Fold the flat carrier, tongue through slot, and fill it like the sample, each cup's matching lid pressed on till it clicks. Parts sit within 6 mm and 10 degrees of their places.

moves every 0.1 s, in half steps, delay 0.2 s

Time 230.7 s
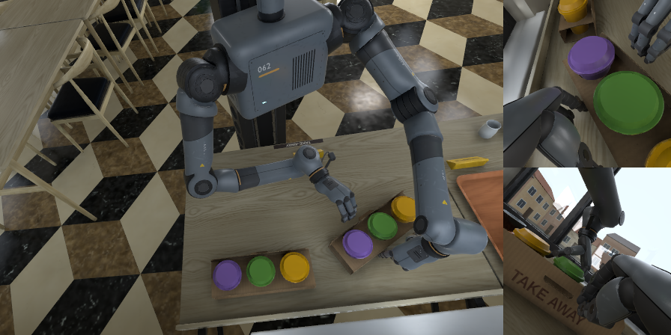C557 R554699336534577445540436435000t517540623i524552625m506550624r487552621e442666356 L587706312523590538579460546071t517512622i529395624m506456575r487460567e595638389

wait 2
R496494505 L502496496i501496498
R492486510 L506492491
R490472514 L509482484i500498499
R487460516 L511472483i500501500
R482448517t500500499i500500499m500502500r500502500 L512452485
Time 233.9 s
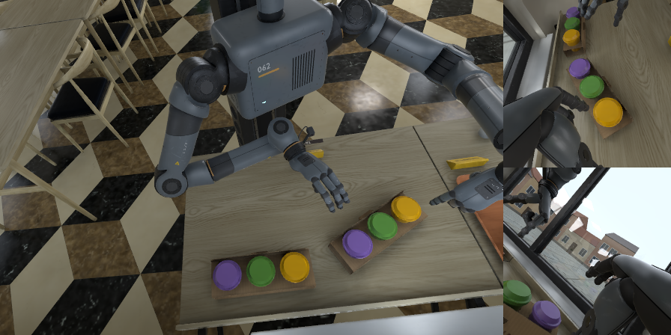C557 R534666337533577445540436435096t517487622i529606623m506607625r482607621e423657353 L613662334523590538579460546070t517512622i529396624m506456575r487460567e618625410

hold
hold
hold
hold
hold
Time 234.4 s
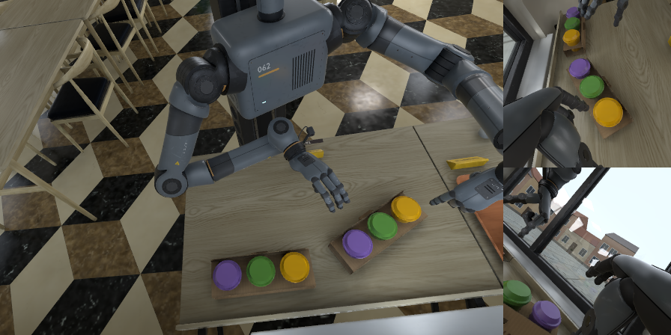C557 R534666337533577445540436435096t517487622i529606623m506607625r482607621e423657353 L613662334523590538579460546070t517512622i529396624m506456575r487460567e618625410

hold
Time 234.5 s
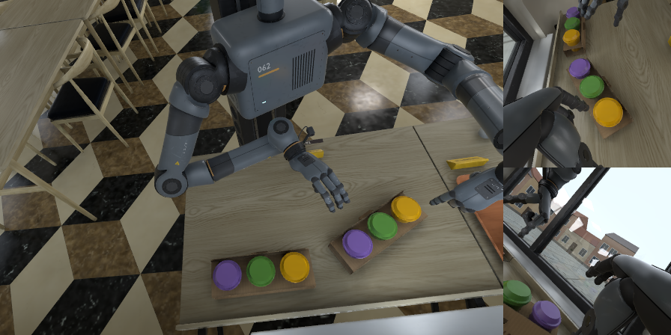C557 R534666337533577445540436435096t517487622i529606623m506607625r482607621e423657353 L613662334523590538579460546070t517512622i529396624m506456575r487460567e618625410

hold
hold
hold
hold
hold
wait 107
done
